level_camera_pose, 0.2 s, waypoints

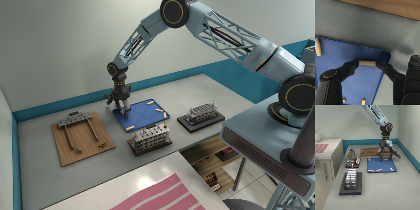R -198 741 1038, 1 100 0, -62 0 78, 48, tips 0 -36 176, 30 119 162, 0 35 178, -30 123 158. Base. Camera 1590, 1 56 83, 100 -1 0
R451685510501600500438500578048t500500500i500500500m500500500r500500500 B500500500

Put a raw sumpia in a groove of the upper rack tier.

R451681510501600500438501578043t500501500i500502498m500497500r500496503
